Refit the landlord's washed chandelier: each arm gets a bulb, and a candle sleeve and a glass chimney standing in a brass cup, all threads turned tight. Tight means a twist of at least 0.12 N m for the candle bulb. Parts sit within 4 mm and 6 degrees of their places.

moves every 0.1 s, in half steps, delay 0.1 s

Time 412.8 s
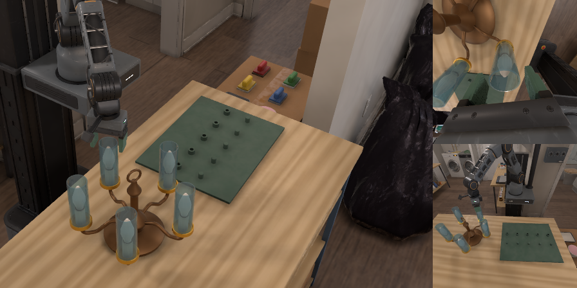C540 R446756547500600500402500519070e421667619

R514424520500496500500
R525432541500490500500
R535446557500486500500
R541462568500484500500
R541478568500484500500
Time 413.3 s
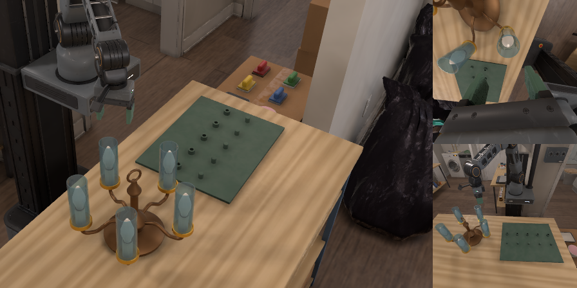C540 R453738557500600499400500510070e420660632

R537494561503484500500
R529508549503486500500
R519518530500492500500
R509522514500496500500
R503516505
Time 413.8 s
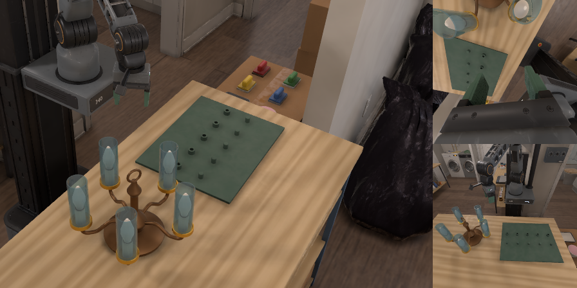C540 R461738570500600499400500499070e419658638

hold
hold
hold
hold
hold
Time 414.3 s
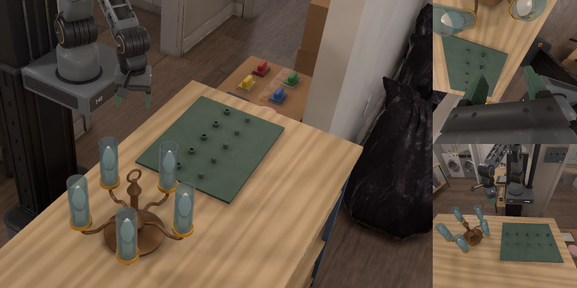C540 R461740571500600500400500498070e420658638

hold
hold
hold
hold
hold
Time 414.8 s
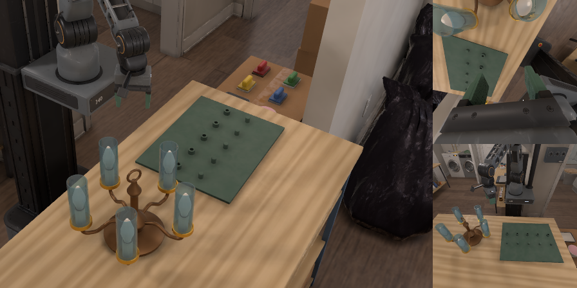C540 R461740571500600500400500498070e420658638

done
